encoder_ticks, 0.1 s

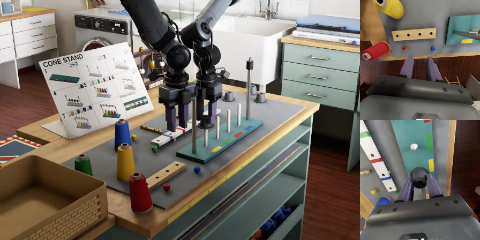R joints 54 -10 -113 80 -68 -33 91, 223 103 128, 0 0 -100, -100 0 0, 36. L joints 61 73 -122 128 -40 -40 -66, 181 318 185, 0 0 -100, -25 -97 0, 33. Torso joints 712. Base. Camera -615 1397 742, 55 -75 -37, -81 -59 -1
2657,1936,765,2957,1278,1674,3078,36,2740,2879,664,3507,1590,1596,1299,33,712,0,0,2048

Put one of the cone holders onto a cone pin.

2638,1924,728,2901,1337,1686,3034,31,2740,2880,664,3508,1589,1596,1300,33,711,0,0,2048
